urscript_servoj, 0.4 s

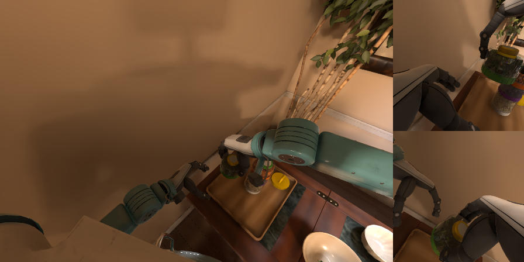R joints 71 29 -80 120 51 -69 38, 382 5 206, 0 -1 -100, 61 79 0, 60, tips 16 8 124, 21 83 125, 4 82 125. L joints -20 19 -23 132 4 -44 70, 341 72 119, 26 -74 -62, -94 -33 0, 84, tips 15 3 124, 21 -96 126, 4 -96 126. Torso joints 475. Base. Camera 100 25 622, 65 22 -72, 31 -95 0
servoj([1.2346, 0.5038, -1.4026, 2.0859, 0.8926, -1.1988, 0.6694]) # right
rq_move(96) # right
set_thumb([0.016, 0.008, 0.124]) # right
set_index([0.021, 0.083, 0.125]) # right
set_middle([0.004, 0.082, 0.125]) # right
servoj([-0.3489, 0.3358, -0.4016, 2.3032, 0.0616, -0.7615, 1.2175]) # left
rq_move(32) # left
set_thumb([0.015, 0.003, 0.124]) # left
set_index([0.021, -0.096, 0.126]) # left
set_middle([0.004, -0.096, 0.126]) # left
set_torso([0.475])
set_base([0.000, 0.000, 0.0000])

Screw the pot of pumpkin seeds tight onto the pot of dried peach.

servoj([1.3674, 0.5368, -1.3482, 1.7792, 1.6894, -1.1386, -0.5091]) # right
rq_move(136) # right
set_thumb([0.017, 0.034, 0.121]) # right
set_index([0.020, 0.064, 0.123]) # right
set_middle([0.004, 0.073, 0.124]) # right
servoj([-0.0205, 0.3568, -0.5579, 2.0624, 0.2882, -0.7555, 1.1196]) # left
set_thumb([0.014, 0.003, 0.124]) # left
set_middle([0.004, -0.097, 0.126]) # left
set_base([0.000, 0.000, -0.0001])
